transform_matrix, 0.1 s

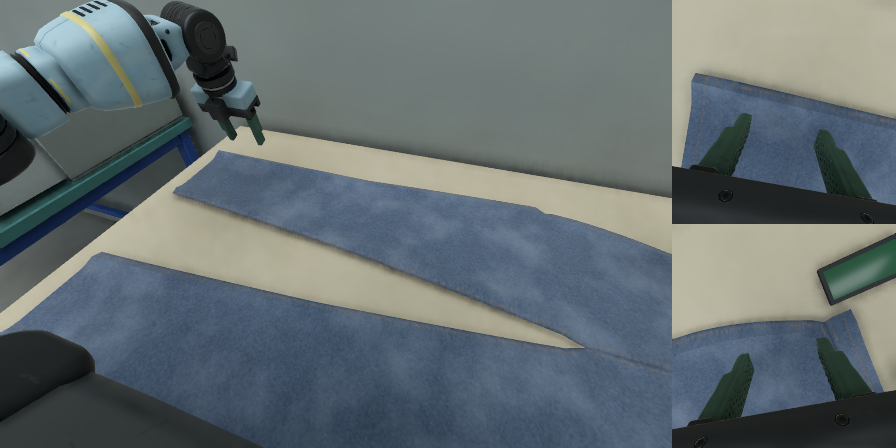R 654 -433 102, 23 -6 -97, -22 -97 0, 62. L 688 389 90, 28 0 -96, -1 -100 0, 62. Base. Head 18 46. Camera 225 25 377, 66 21 -72, 31 -95 0
right matrix: 0.946 -0.223 0.235 0.654 -0.216 -0.975 -0.056 -0.433 0.241 0.002 -0.970 0.102; gripper: 0.062
left matrix: 0.961 -0.006 0.277 0.688 -0.006 -1.000 -0.002 0.389 0.277 0.001 -0.961 0.090; gripper: 0.062
base: 0.000 0.000 0.000
head: 0.314 0.801

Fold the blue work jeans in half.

right matrix: 0.946 -0.222 0.237 0.664 -0.216 -0.975 -0.054 -0.420 0.244 0.000 -0.970 0.073
left matrix: 0.960 -0.005 0.280 0.699 -0.005 -1.000 0.000 0.414 0.280 -0.002 -0.960 0.069
